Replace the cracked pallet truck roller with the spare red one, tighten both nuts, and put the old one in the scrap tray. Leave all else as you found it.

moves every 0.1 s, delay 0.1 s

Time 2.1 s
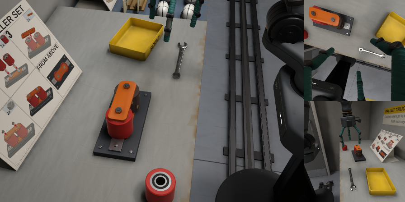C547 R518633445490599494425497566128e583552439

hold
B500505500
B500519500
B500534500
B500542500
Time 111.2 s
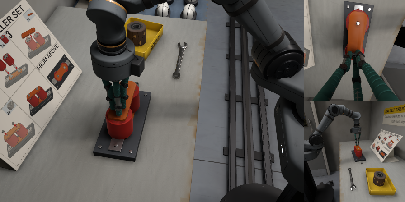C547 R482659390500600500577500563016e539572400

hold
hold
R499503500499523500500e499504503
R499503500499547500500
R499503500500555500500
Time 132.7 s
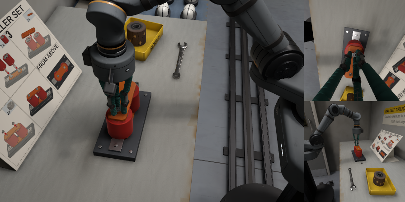C547 R482660390500600500413500450016e539571399

R499500500500558500500
R499500500500558500500
R499500500500558500500e500501501
R499500500500558500500
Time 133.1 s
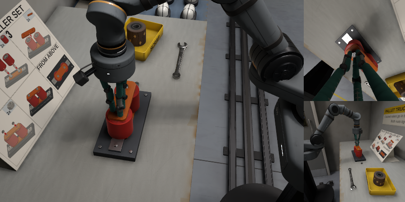C547 R482660390500600500407500536016e539571399

R499500500500558500500
R499500500500558500500
R499500500500553500510
R499500500500533500508
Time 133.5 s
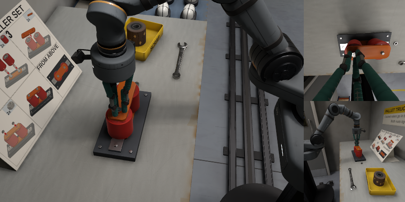C547 R482660390500600500467500594017e539570398

hold
hold
hold
R501500500500500500500
hold
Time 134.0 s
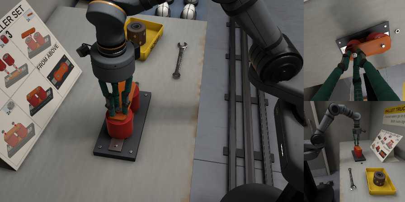C547 R482660390500600500477500597024e539570398

R500500500
hold
R500500500500496500500
R500500500500475500500
R500500500500453500500
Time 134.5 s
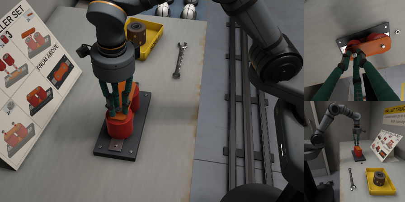C547 R482660390500600500452500588024e539570398

R500500500500444500500
R500500500500442500500
R500500500500442500500
R500500500500442500500e501504503
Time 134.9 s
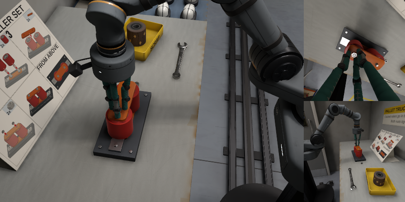C547 R482660390500600500404500529024e539571399

R500500500500442500500
R500500501500442500500
R499500500500442501500
R500500500500442500500
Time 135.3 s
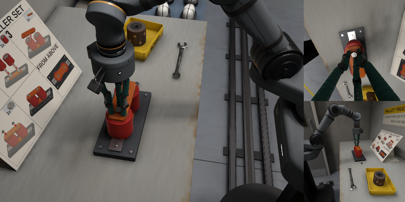C547 R482660390500600500418500443024e539572399

R501500500500442500500
R500500500500442500500
R500500500500442500500
R500500500500442500500
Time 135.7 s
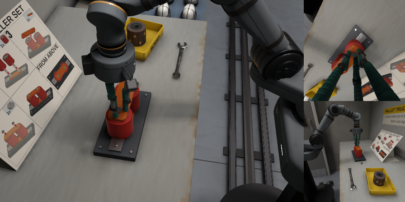C547 R482660390500600500492500400024e539572400

R499500500500442500500
R500500500500442500500
R500500500500442500500
R500500500500442500500
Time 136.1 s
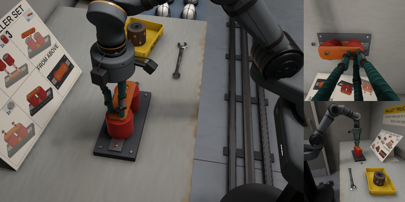C547 R482660390500600500580500440024e539572400

R500500500500442500500
R500500500500442500500
R500500500500443500500e500504502
R500500500500443500500
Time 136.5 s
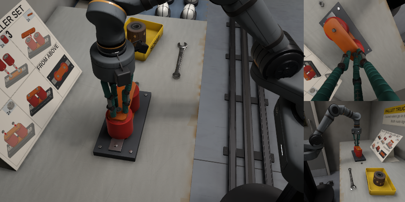C547 R482660390500600500597500524024e539573400

R500500500500442501500
R500500500500446501485
R500500500501467500500
R500500500501489500500
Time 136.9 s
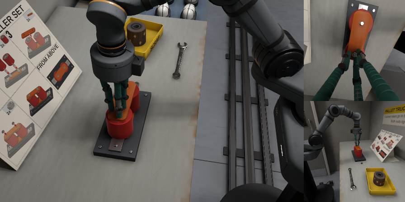C547 R482660390500600500565500576017e539573400

R499500500500498500500
hold
R499500500
hold
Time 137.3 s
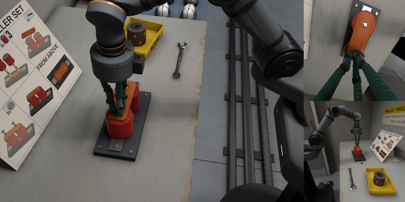C547 R482660390500600500563500578016e539573400

hold
R499500500500524500500
R499500500500547500500
R499500500500554500500
R499500500500555500500
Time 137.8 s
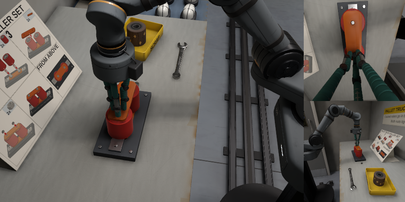C547 R482660390500600500595500532016e539573400

R499500500500555500500e500501501
R499500500500554500500
R499500500500554500500
R499500500500555500500
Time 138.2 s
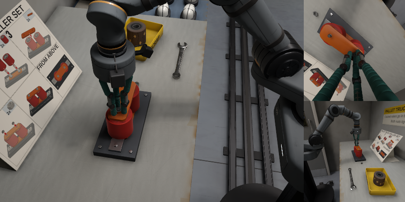C547 R482660390500600500587500451016e539573400

R499500500500555500500
R499500500500554500500
R499500500499554500500
R499500500499555500500e500502502
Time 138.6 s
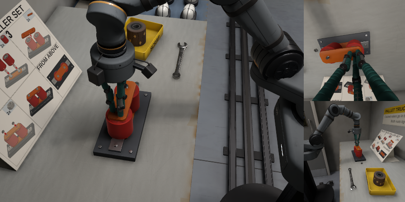C547 R482660390500600500512500401016e539572400

R499500500500554500500
R499500500500554500500
R499500500500554500500
R499500500500554500500
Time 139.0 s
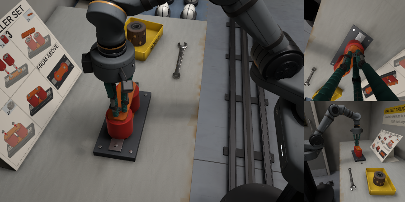C547 R482661390500600500443500418016e539572400

R499500500500554500500
R499500500500554500500
R499500500500554500500
R499500500500554500500e500501501
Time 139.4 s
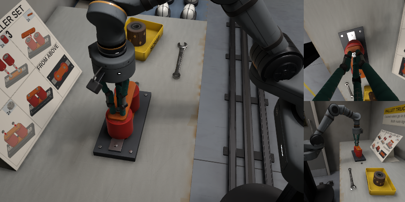C547 R482661390500600500400500498016e539571399

R499500500500554500500
R499500500500554500500
R499500500500555500500
R499500500500551500500
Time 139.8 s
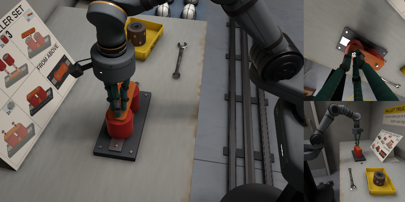C547 R482661390500600500430500571016e539571399

R499500500500532500500
hold
R499500500500504500500
hold
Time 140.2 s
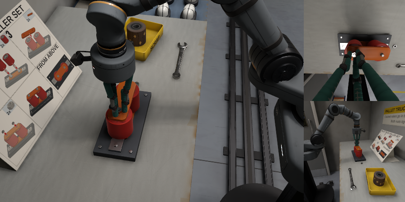C547 R482661390500600500444500583016e539571398

hold
R499500500499501500513
hold
R500501500500501500500
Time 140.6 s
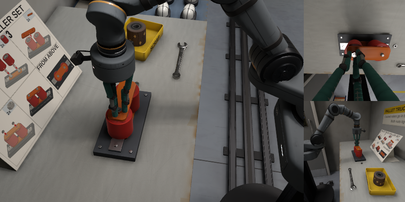C547 R482661390500600500444500583024e539571399

hold
R500499500
R500490501
R501481503500498500504
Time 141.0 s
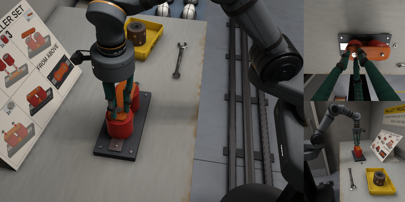C547 R482659390500600500445500583029e539570399

R503475515500486500500
R506475529500473500500
R507482541500467500500
R508491546500466500500
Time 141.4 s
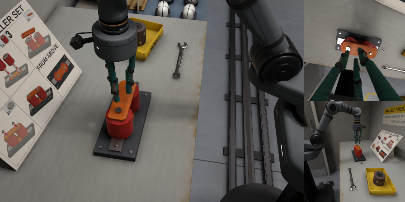C547 R484649401500600500420500560034e544568404

R508498548500465500500
R509503548500465500500
R509510547501465500500
R508516546501465500500
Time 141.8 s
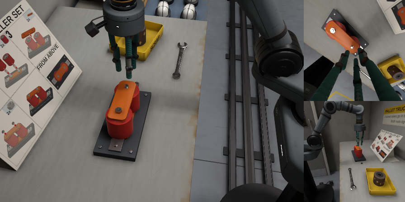C547 R488650423500600500401500511034e547568415

R507523542500466500500
R507530538500466500500
R506536531501465500500e499513521
R504540523501466501500e497515519
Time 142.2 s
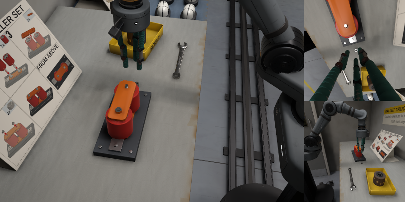C547 R491665441501600500412501453034e546573426

R502540515500469501500
R501536508500473501500
R500525503500481501500
R500514501500489501500
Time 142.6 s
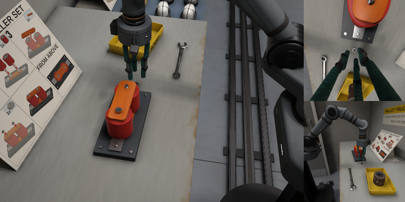C547 R492678444500600500433500426034e544579430

R501507500500495500500
R500503500
hold
hold
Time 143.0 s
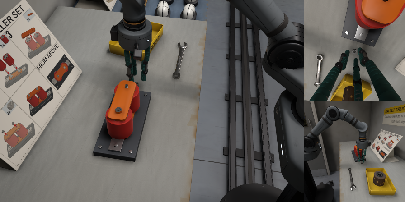C547 R492680444500600500436500423034e543580431

hold
R500509501501498501500
R499517501501496501500
R499518500
R500514500
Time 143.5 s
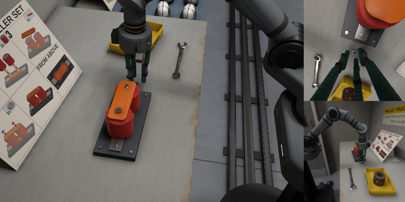C547 R491686444500600501439500421034e542582431

R500507500
hold
hold
R500500500500500500476
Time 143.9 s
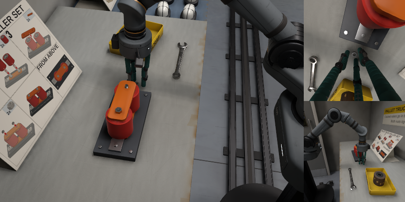C547 R492688444500600501439500421034e541583431

hold
hold
hold
hold
hold
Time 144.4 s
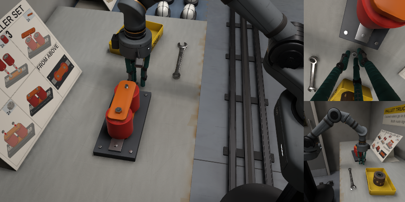C547 R492688444500600501439500421017e541583431

hold
hold
hold
R500500500500500500493
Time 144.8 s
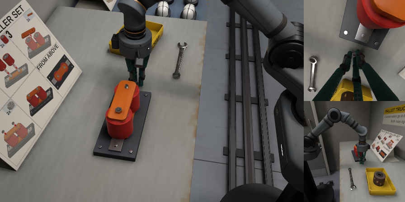C547 R492688444500600501439500421016e541583431

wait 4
R500488499500491500500
R500476499500479500500
R500466497500464500500
R499460493500452499500
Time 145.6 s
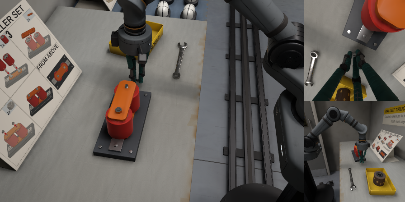C547 R492681444499600500458500409016e544578430

R498458489500446499500
R497460484500445499500
R496463478500445499500
R495467472501445500500
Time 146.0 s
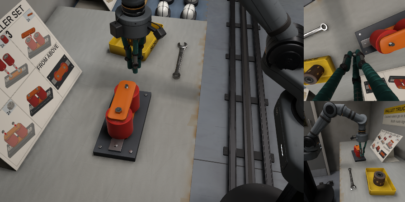C547 R490660437499600500548500412016e547572425

R494474466500445500500
R493482461500445499500
R493494460500445499500
R493504462500449500500e494504484
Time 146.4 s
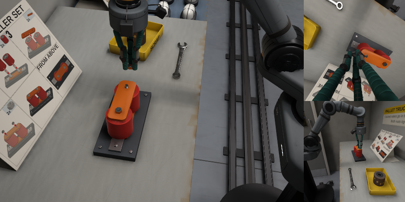C547 R488652423500600500595500468016e546570416

R496512475500465500500
R498517490500482500500
R499516498
R500510500
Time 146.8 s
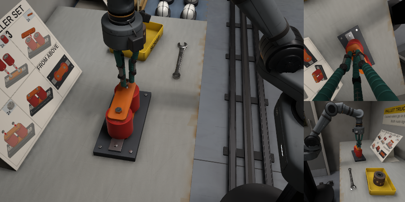C547 R486658414501600500599499513016e544573414

R499504501500500501500
R499503501
hold
hold
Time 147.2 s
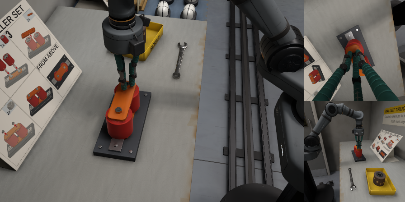C547 R486659414500600500599500513016e544572414

R499503501500524500500
R499503501500547500500
R499503501500555500500
R499503501500556500500
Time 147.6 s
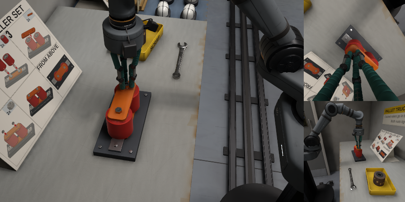C547 R486659414500600500591500459016e545572414

R499503501500556500500
R499503501499556500500e500502502
R499503501499556500500
R499503501500557500500
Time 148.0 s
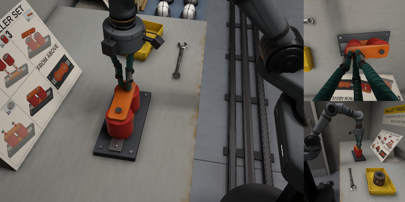C547 R486659414499600500529500404016e545572413

R499503501500557499500
R499502501499556500500
R499502501500556500500
R499502501500556500500
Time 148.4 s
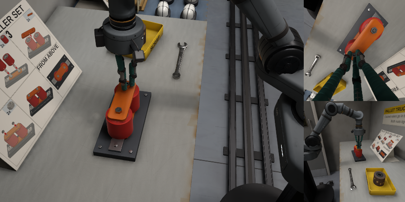C547 R486659414500600500447500415016e544571413

R499502501500556500500e500502502
R499502501500557500500
R499502501500556500500
R499502501500556500500
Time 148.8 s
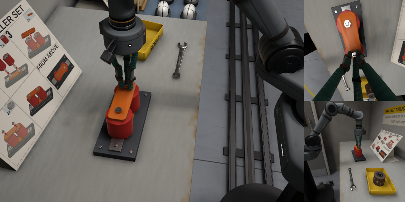C547 R486659414500600501401500484016e544571413

R499501501500557500500
R499500501500556500500
R499499501500556500500
R499498501500556500500
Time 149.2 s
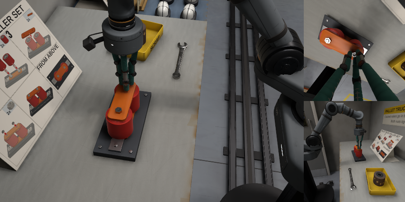C547 R486659414500600500431500572016e544570412

R499497501500555500500
R499496501500551500500e501500501
R499496501500532500500
hold
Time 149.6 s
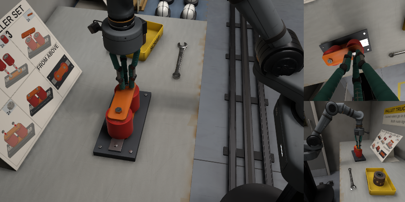C547 R486659414501600500484500599016e543571412

hold
hold
R499496501500500501510
R499496501500500501508
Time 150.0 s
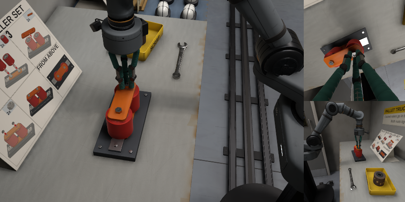C547 R486659414501600500484500599019e543570412

hold
hold
R500500499500486500500
R501500499500463500500
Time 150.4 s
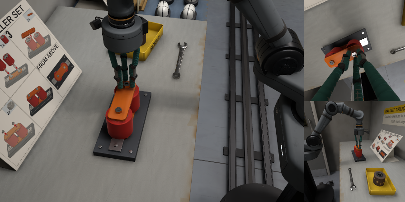C547 R486658414500600500476500597024e544570412

R501500500500449500500
R500501501500444500500
R500501500500443500500
R500501500500443501500
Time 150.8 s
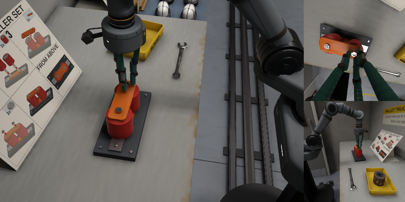C547 R486658414501600500407500538024e544571412

R500500500500443501500
R500500500500444500500
R500501500500444500500
R500501500500443500500
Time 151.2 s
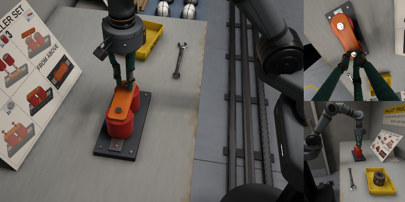C547 R486659414500600500412500453024e544571413

R500500500500443500500
R500500500500444500500e502504503
R500501500500444501500
R500501501500443501500
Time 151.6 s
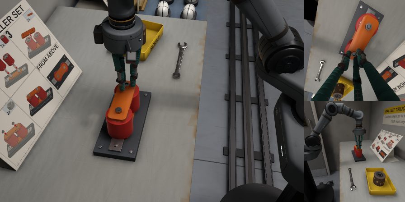C547 R486659414499600500479500402024e545572413

R500500500500443500500
R500500499500444500500
R500501500500444500500
R500501501501443500500
